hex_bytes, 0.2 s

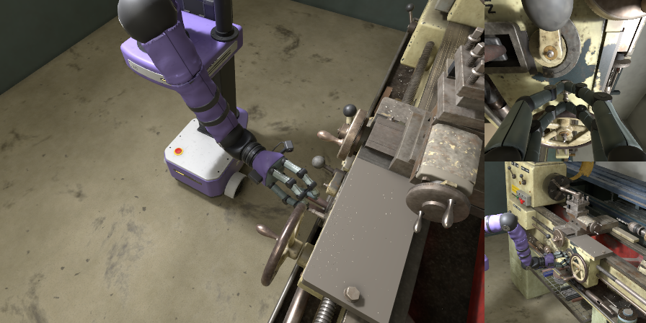R 137 591 309, 70 0 -71, 0 -100 0, 0, tips 18 -8 146, 18 5 146, -18 7 146, -18 -6 146. Camera 1469, -1 82 57, 100 1 0

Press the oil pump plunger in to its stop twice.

7FE7FC849800800800FFF800800800800800800800800800800800800
